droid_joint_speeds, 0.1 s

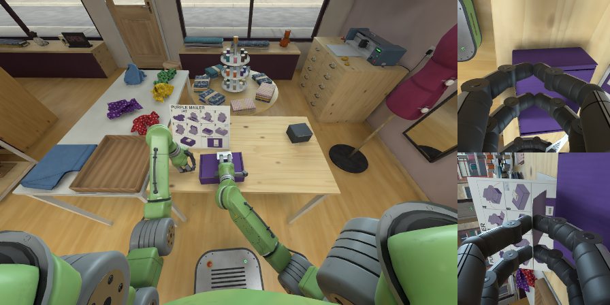R joints -38 -25 32 99 117 61 32, 540 -19 163, 93 1 -37, -37 0 -93, 0, tips 18 -7 146, 18 5 146, -18 5 146, -18 -7 146. L joints 1 -15 67 65 68 -141 -122, 514 152 155, 13 -21 -97, 99 0 14, 0, tips 19 6 146, 18 -8 146, -18 -5 146, -18 8 146. Torso joints 740. Base. Camera 107 -6 780, 61 -4 -79, -7 -100 0

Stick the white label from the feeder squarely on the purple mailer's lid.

[-0.04, 0.02, -0.15, -0.09, -0.11, -0.15, 0.29, 1.00, 0.000, 0.000, 0.000, 0.000, 0.000, 0.000, 0.000, 0.000, 0.000, 0.000, 0.000, 0.000, -0.40, 0.60, -0.24, -0.52, -0.18, 0.21, 0.23, 1.00, 0.000, 0.000, 0.000, 0.000, 0.000, 0.000, 0.000, 0.000, 0.000, 0.000, 0.000, 0.000, 0.000, 0.000, 0.000, 0.00]
